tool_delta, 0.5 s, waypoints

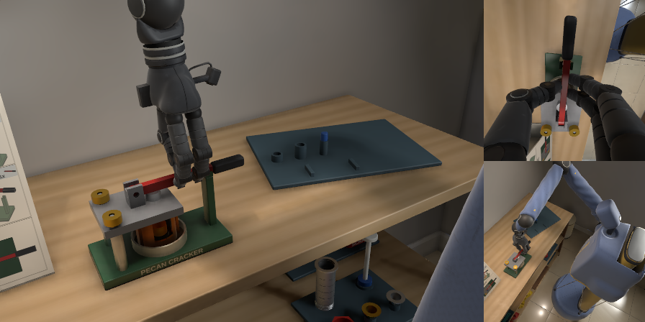R -109 349 647, 5 100 -3, 50 -5 -86, 6, tips 0 -14 176, 15 14 178, -15 13 178. Camera 481, -2 46 89, 100 4 0

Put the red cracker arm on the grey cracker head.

R500501486500500500508t500495500i500505500m500505500
